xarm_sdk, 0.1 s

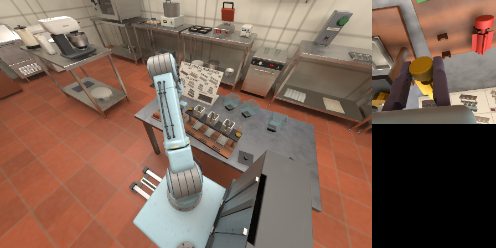R 395 -438 138, 0 0 -100, 100 -3 0, 30. Base. Camera -20 118 777, 34 -55 -76, -85 -52 0
arm.set_servo_cartesian([394.5, -437.5, 138.3, 179.9, 0.1, 88.3])
arm.set_gripper_position(354)
base.move(0.0, 0.0, 0.0)

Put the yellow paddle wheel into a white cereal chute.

arm.set_servo_cartesian([370.0, -434.6, 184.7, 180.2, -0.3, 87.2])
arm.set_gripper_position(9)
base.move(-0.1, 0.0, 0.0)
